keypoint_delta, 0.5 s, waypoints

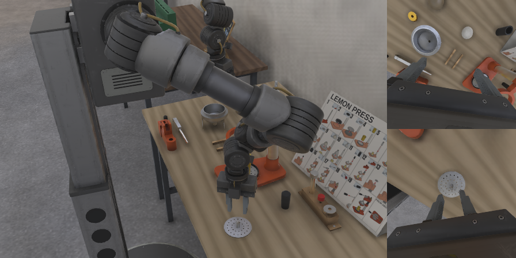R 77 890 914, 1 100 -1, 95 -1 -30, 36. L 67 732 1418, 16 99 5, 64 -6 -77, 110. Base. Camera 973, -4 54 84, 100 6 0

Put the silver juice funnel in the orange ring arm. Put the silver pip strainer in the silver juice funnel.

R500504500495500501503500499 L481599602477511502449496475 B500500500
